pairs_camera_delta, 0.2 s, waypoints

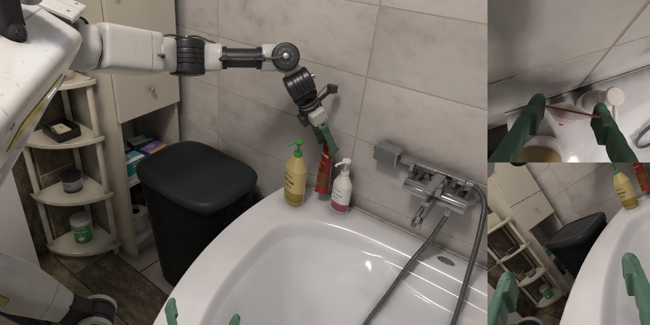R -83 310 889, -8 -46 88, 92 32 25, 124. L 265 -60 1390, 44 66 62, 37 49 -79, 56. Camera 892, 3 -85 -52

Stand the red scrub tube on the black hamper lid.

R: position x=+0 y=+0 z=+0 | L: position x=-12 y=+3 z=-30 rotation rx=+0.2 ry=+1.0 rz=+0.3 grip=-9
